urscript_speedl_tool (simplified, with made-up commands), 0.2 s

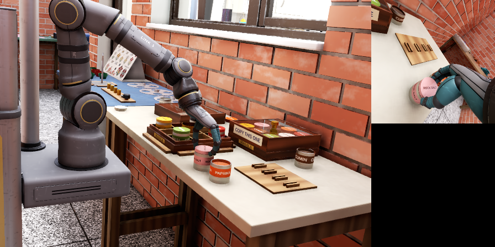R 79 318 1001, 1 100 0, 74 0 -68, 44, tips 12 11 104, 18 68 105, 4 68 105. Base. Camera 1175, 2 25 97, 100 -9 0

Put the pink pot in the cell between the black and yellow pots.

speedl(in_tool([0.001, -0.002, 0.023, 0.00, 0.00, 0.00]), a=5)
rq_move(162)
set_thumb([0.000, 0.000, 0.000])
set_index([0.000, 0.000, 0.000])
set_middle([0.000, 0.000, 0.000])
set_base([0.000, 0.000, 0.00])
